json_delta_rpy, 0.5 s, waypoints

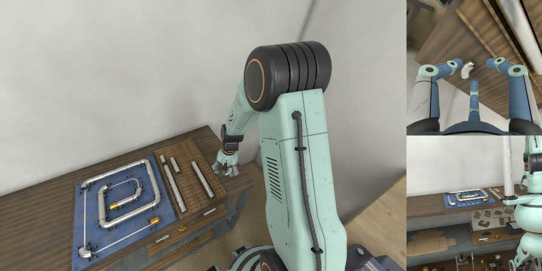R 377 -116 856, 0 1 -100, 95 30 0, 51, tips 0 -33 147, 29 17 147, -29 17 147. Base. Camera 45 173 1529, 63 -32 -71, -45 -89 0

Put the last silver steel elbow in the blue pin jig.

{"arm": {"position": {"x": -1.0, "y": -28.2, "z": -5.6}, "rotation": {"roll": -0.7, "pitch": 0.1, "yaw": 1.0}, "thumb": {"thumb_x": 0.0, "thumb_y": -0.1, "thumb_z": 0.0}, "index": {"index_x": -0.2, "index_y": -0.2, "index_z": -0.1}, "middle": {"middle_x": 0.2, "middle_y": -0.2, "middle_z": 0.0}}}
